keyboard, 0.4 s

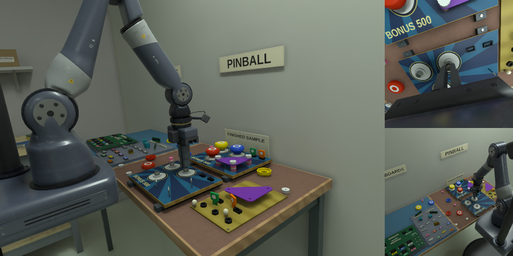R -47 263 717, 0 100 0, 58 1 -82, 9. Base. Camera 312, -2 21 98, 100 9 0

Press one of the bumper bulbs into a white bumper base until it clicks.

> f1 s1 x9
